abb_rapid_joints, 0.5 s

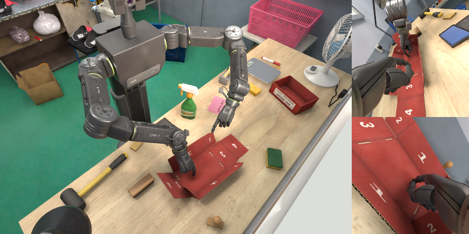R joints 99 24 -125 95 63 -55 77, 552 -99 20, -14 -14 -98, 98 10 -16, 0, tips 28 66 79, 23 90 103, 5 34 53, -9 31 49, -19 31 46. L joints 92 54 -105 99 118 -40 -44, 518 150 97, 5 -10 -99, -29 95 -11, 0, tips 27 -66 79, 24 -92 102, 4 -34 54, -8 -32 50, -18 -32 46. Torso joints 768. Base. Camera 838 -387 919, -47 39 -79, 63 77 0
T_ROB_R: MoveAbsJ [99.0,24.2,-124.8,94.9,62.7,-54.8,76.7], vmax, fine, tool0;
T_ROB_R: g_MoveTo 0.0;
T_ROB_R: Set_thumb [27.8,65.8,79.2];
T_ROB_R: Set_index [23.4,90.1,102.7];
T_ROB_R: Set_middle [4.8,34.1,53.4];
T_ROB_R: Set_ring [-8.5,31.4,49.3];
T_ROB_R: Set_little [-18.7,31.5,45.8];
T_ROB_L: MoveAbsJ [92.3,53.8,-105.3,98.6,118.2,-40.3,-44.5], vmax, fine, tool0;
T_ROB_L: g_MoveTo 0.0;
T_ROB_L: Set_thumb [27.4,-65.9,79.5];
T_ROB_L: Set_index [24.2,-92.3,102.1];
T_ROB_L: Set_middle [4.2,-33.9,54.1];
T_ROB_L: Set_ring [-8.2,-31.8,49.6];
T_ROB_L: Set_little [-18.3,-31.7,45.8];
Set_torso [768.2];
Set_base [0.0,0.0,0.0];

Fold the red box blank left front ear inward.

T_ROB_R: MoveAbsJ [97.8,22.7,-125.1,91.7,66.7,-54.6,72.7], vmax, fine, tool0;
T_ROB_R: Set_thumb [27.8,65.6,80.1];
T_ROB_R: Set_index [30.4,96.5,99.7];
T_ROB_R: Set_middle [4.8,34.1,53.9];
T_ROB_R: Set_ring [-8.6,31.6,49.5];
T_ROB_R: Set_little [-18.3,31.6,45.9];
T_ROB_L: MoveAbsJ [82.2,57.9,-106.6,101.5,116.5,-31.0,-49.4], vmax, fine, tool0;
T_ROB_L: Set_thumb [27.4,-66.2,79.8];
T_ROB_L: Set_index [24.1,-92.2,102.1];
T_ROB_L: Set_middle [4.2,-33.5,54.4];
T_ROB_L: Set_ring [-8.3,-31.9,49.5];
T_ROB_L: Set_little [-17.8,-32.0,45.9];
Set_torso [766.8];
Set_base [0.0,0.1,0.0];
